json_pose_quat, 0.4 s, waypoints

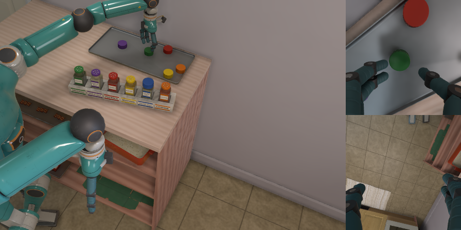R 510 -252 1150, 0 0 -100, 0 100 0, 126, tips 0 -75 146, 12 74 147, -12 74 147. L 566 603 944, 0 -1 -100, 53 -85 1, 51, tips 0 34 146, 12 -34 147, -12 -33 147. Base. Camera 666 -685 1947, 3 65 -76, 100 5 8
{"right": {"position": [0.510, -0.252, 1.150], "rotation": [0.000, 0.000, 1.000, 0.000], "gripper": 0.126, "thumb": [0.000, -0.075, 0.146], "index": [0.012, 0.074, 0.147], "middle": [-0.012, 0.074, 0.147]}, "left": {"position": [0.566, 0.603, 0.944], "rotation": [0.003, 0.961, 0.277, -0.002], "gripper": 0.051, "thumb": [0.000, 0.034, 0.146], "index": [0.012, -0.034, 0.147], "middle": [-0.012, -0.033, 0.147]}, "base": [0.000, 0.000, 0.000]}

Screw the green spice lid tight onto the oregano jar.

{"left": {"position": [0.566, 0.611, 0.942], "rotation": [-0.003, 0.961, 0.277, 0.004], "index": [0.012, -0.033, 0.147]}, "base": [0.001, 0.000, 0.000]}
